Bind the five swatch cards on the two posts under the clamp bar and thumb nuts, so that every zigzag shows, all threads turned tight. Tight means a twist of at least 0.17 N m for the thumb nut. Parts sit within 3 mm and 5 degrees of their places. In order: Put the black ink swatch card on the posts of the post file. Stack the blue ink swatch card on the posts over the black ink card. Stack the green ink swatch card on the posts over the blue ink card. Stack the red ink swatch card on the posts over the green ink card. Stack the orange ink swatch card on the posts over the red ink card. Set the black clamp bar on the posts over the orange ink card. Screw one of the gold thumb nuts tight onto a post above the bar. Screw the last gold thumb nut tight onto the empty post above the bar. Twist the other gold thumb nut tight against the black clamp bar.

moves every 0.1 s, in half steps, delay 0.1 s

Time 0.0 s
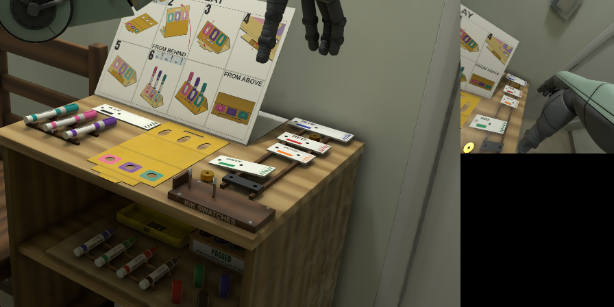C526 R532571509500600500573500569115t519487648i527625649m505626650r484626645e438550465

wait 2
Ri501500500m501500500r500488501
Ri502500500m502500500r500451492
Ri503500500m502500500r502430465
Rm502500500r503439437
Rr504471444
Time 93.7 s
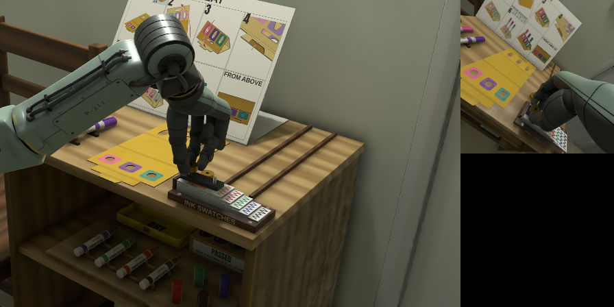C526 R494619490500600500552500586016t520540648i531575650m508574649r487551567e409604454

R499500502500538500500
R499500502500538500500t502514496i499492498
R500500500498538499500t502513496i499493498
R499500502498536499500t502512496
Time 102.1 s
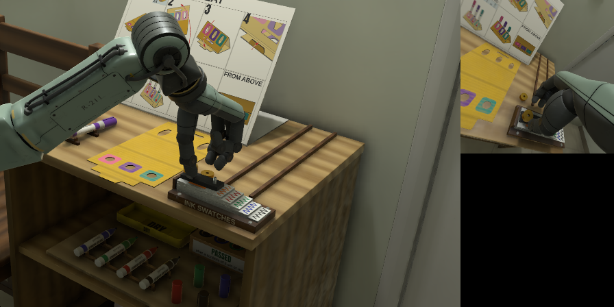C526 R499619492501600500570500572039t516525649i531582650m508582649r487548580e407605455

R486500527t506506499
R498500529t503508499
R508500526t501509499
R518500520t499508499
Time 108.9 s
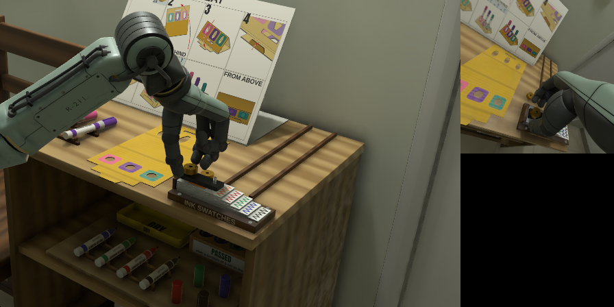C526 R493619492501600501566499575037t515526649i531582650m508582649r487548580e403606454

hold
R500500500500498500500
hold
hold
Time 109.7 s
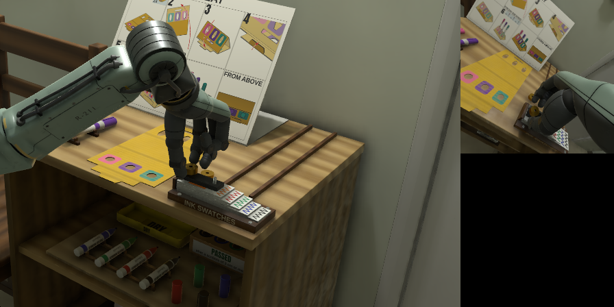C526 R494619491502600505551494586034t519529649i531582650m508582649r487548580e407605453

R501500498508466498500
R499500497508466498500
R501500498509466496500
R501500498508468498500
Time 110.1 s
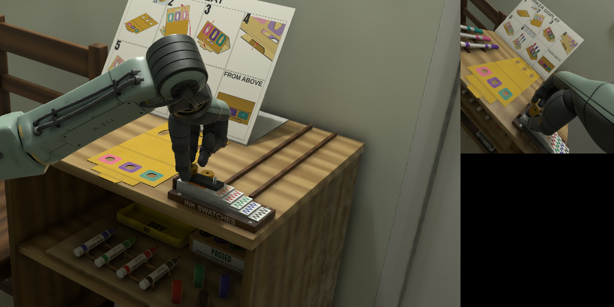C526 R494619490502599512527488595034t519529649i531582650m508582649r487548580e412603452

R501502498507468497500
R500506500507470497500
R500504500506482499500
R498502499502494501500
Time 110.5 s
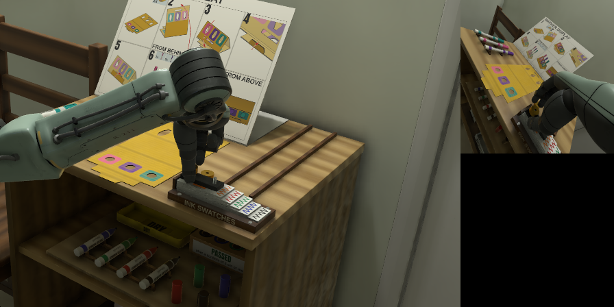C526 R494620490501598518503482598034t519529649i531582650m508582649r487548580e418601451

hold
hold
Rt500502500i500499500m500499500
Rt500505500i500495500m500496500
hold
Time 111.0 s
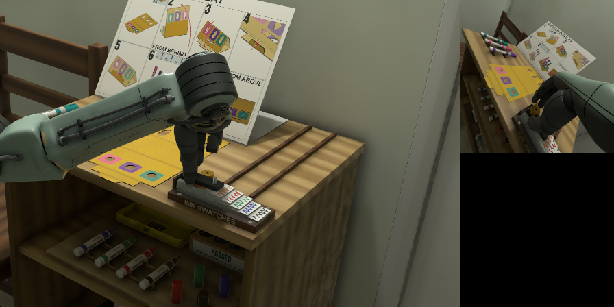C526 R494620490500598519501481598033t519530649i531582650m508582649r487548580e419601451

Rt500505500i500495500m500496500
Rt500504500i500495500m500496500
Rt500499500i500495500m500496500
Ri500495500m500496500
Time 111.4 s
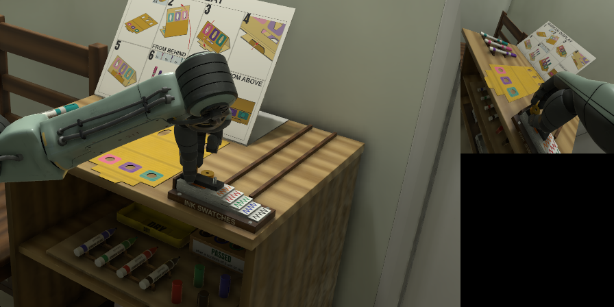C526 R494620490500598518501482598022t519535649i531575650m508576649r487548580e419601451

Ri500497500m500496500
Ri499500500m500496500
Rt501507499i499496499m500498499
Rt502520495i498490497m499493497r500501497
Rt503531489i498484494m499488493r500500496
R500500500500502500500m499487494
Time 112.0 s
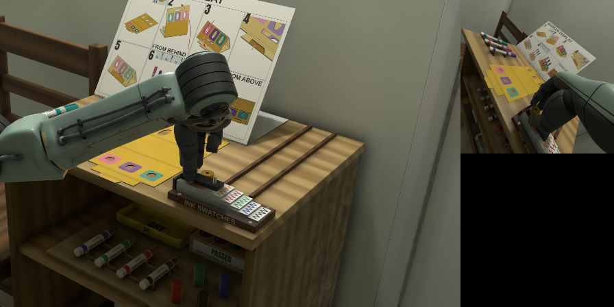C526 R494620490500598518501482598017t520536648i531572650m508573649r487548579e419601451

R502500501500514500500t502522493i497487496m500489496r500500497
R501500503500528500500i497488496r500500497
R499500502501536498500t502524492i496486495m499488495r500500497
R500500500501538498500t504528489i497485494m499486493r500500497
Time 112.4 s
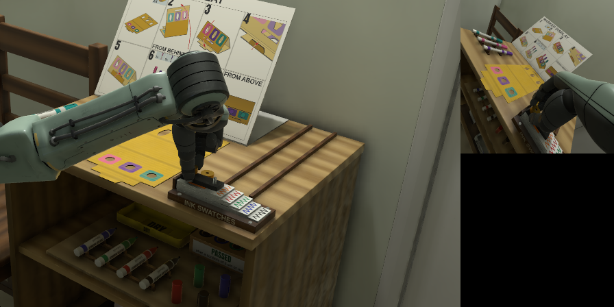C526 R494620490502598518511482598015t519538648i531571650m509573650r487549574e415602451

R502500501500538500500t506531488i497483494m499484493r500501497
R502500501500538500500m499484492r500501497
R500500500501538498500i496484494r500501497
R500500500501538498500t508531488r500501497
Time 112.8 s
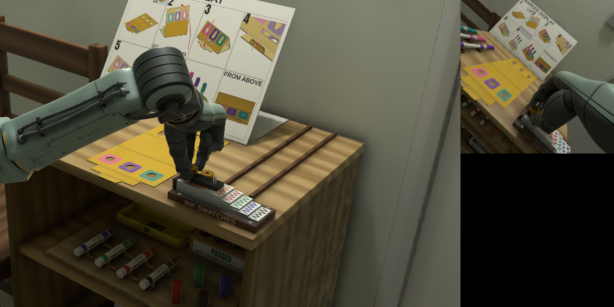C526 R494620490507598517538482591014t517538648i532570650m509573650r487549571e405605451

R502500501500536500500
R502502501500536500500
R502500501499538497500t509531488r500502499
R502500501499538497500
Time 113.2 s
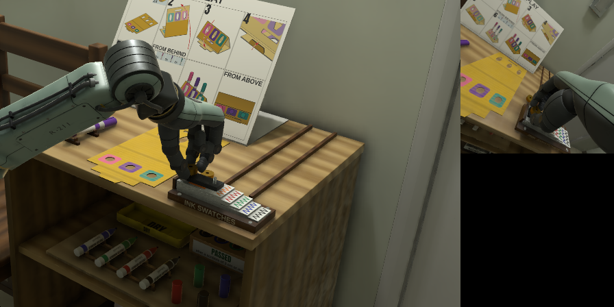C526 R494620491511598514561482577014t517538648i531570650m508572649r487550568e396607452

R502500501500538500500
R502502501500538500500
R500502500501538498500
R500500500501538498500
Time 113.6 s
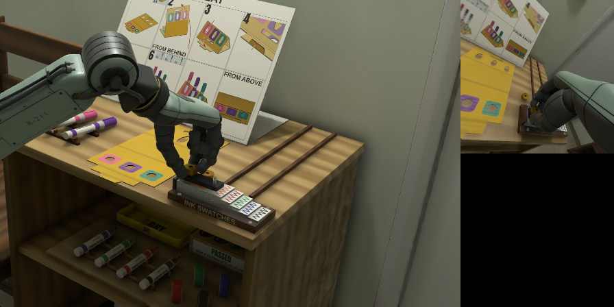C526 R494620491514598510580482557014t517538648i531570650m508572649r487552567e388607452

R500500500500536500500
R502500501500536500500t510531488
R502500501499538497500
R500500500499538497500
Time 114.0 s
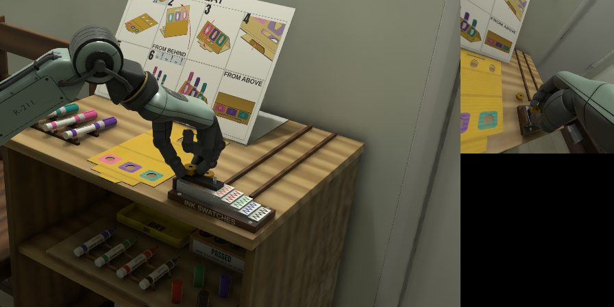C526 R494620491516598506593482533014t516538648i531570650m508572649r487552567e384607451

R500502500500536500500
R502502501500538500500
R502502501500538500500
R502502501500536500500
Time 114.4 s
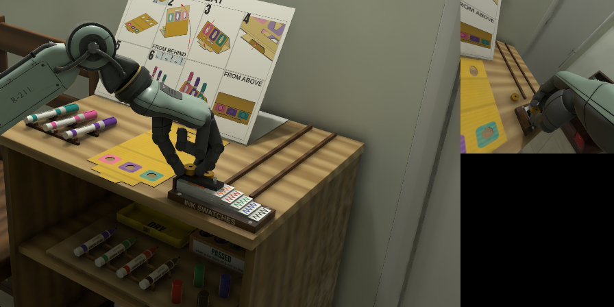C526 R494620491518598501598482506014t518538648i531570650m508572649r487552567e384607451

R502500501500536500500
R500500500498536499500
R501500498498522499500t511531488i497483493
R501500498500508500500
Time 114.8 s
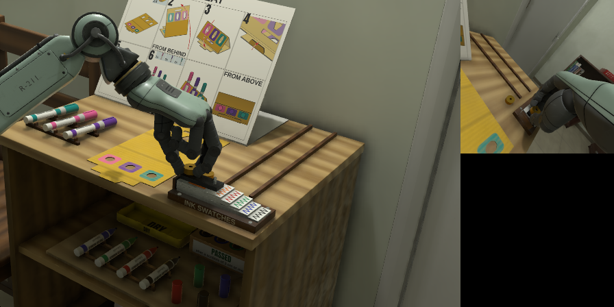C526 R494620491518598496596482479014t516538648i531570650m508572649r487552567e388607454

hold
hold
Rt507516496i497491497m500492497
R502498501t499500500i499500500m500500501
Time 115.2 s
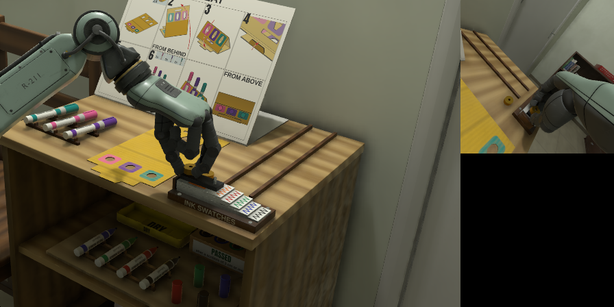C526 R494620491518598495595482476013t516539648i532570650m508572649r487552567e389607454

Rt500499500i500501500m500501500
R500498500500498500500
R501498498500484500500t501501499i500501499m500501499
R501498498500470500500t501500500i500501500m500501500
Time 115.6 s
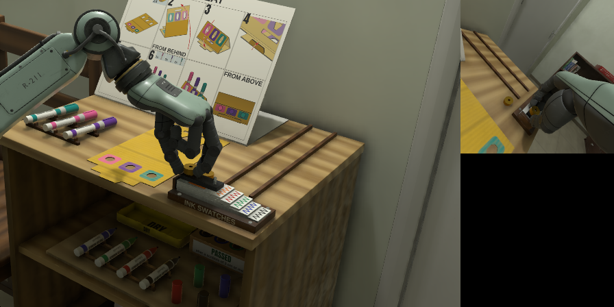C526 R494620491518598496596482478018t515536648i532572650m508573649r487552567e389607455

R499498497500464500500t501497500i500505500m500505500r500500501
R499498497501464498500t503493500i499511500m500509500r500498505
R499500497501464498500t504493500i499509500m500507500r500498506
R501500498500464500500t503497500i499505500r500499506
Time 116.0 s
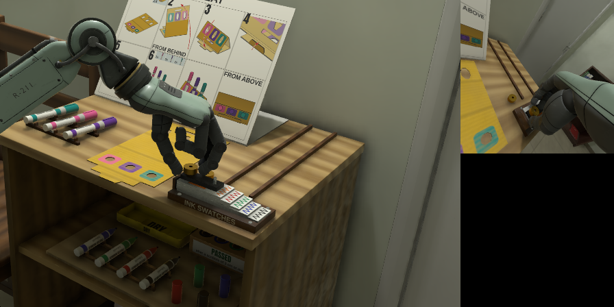C526 R494620491518598501598482504030t517531648i531579650m508580649r487551570e385607452

R500498500500464500500t501501500r500499506
R500500500500464500500r500499506
R499502497500464500500r500498505
R501500498502464501500
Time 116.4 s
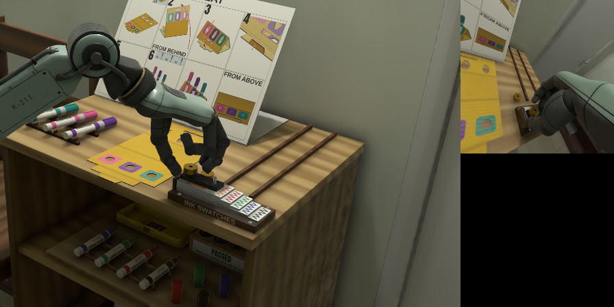C526 R494619491518598505593482531033t519530648i531582650m508581649r487549578e384607451

R501500498502464501500
R501500498500464500500
R501500498500464500500
R501500498500464500500
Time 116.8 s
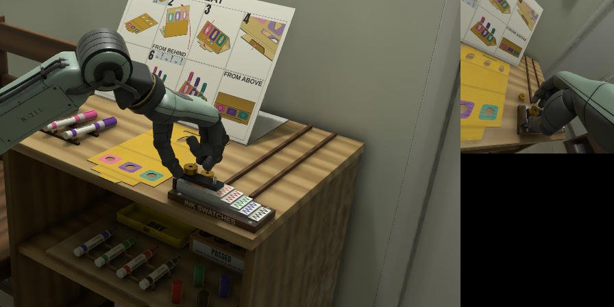C526 R494619491516598510581481556032t519530648i531582650m508581649r487548579e387607452

R501498498500464500500
R500500500499464502500
R503500499500464500500
R503500499502464501500
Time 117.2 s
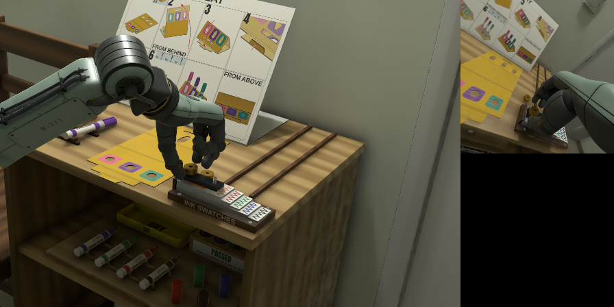C526 R494619491512598513562482576032t519530648i531582650m508581649r487548579e394607452

R501500498501464503500
R501500498499464502500
R501500498500464500500
R500498500500464500500
